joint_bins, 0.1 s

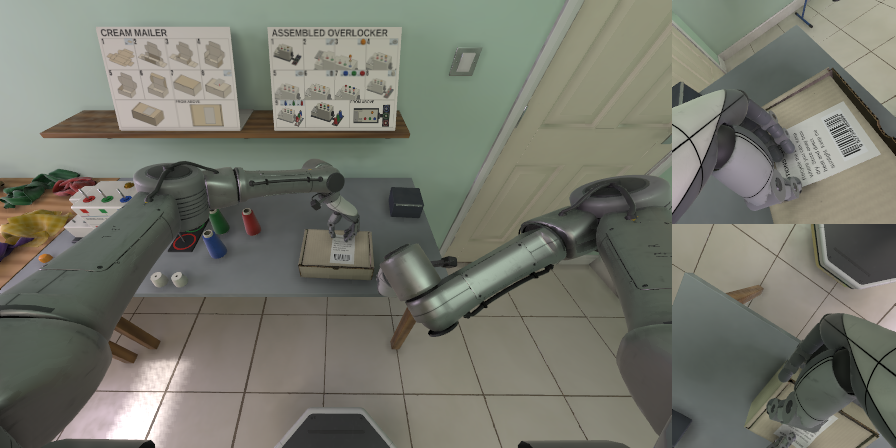R joints 70 51 -103 144 29 -89 -58, 498 -147 926, 91 -7 -41, -41 3 -91, 12, tips 15 31 134, 16 71 136, 7 47 80, -11 44 71. L joints 76 27 -82 75 101 -56 -33, 656 -13 852, -9 20 -98, 1 98 20, 27, tips 15 -28 134, 25 -72 135, 6 -71 134, -11 -73 131. Torso joints 749. Base. Head 0 46. Camera 136 0 1449, 69 0 -72, 0 -100 0

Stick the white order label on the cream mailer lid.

128 128 128 128 128 128 128 28 128 128 128 128 128 128 128 128 128 128 128 128 128 127 127 130 126 129 131 85 128 128 128 128 128 128 128 128 128 128 128 128 128 128 128 128 128 128
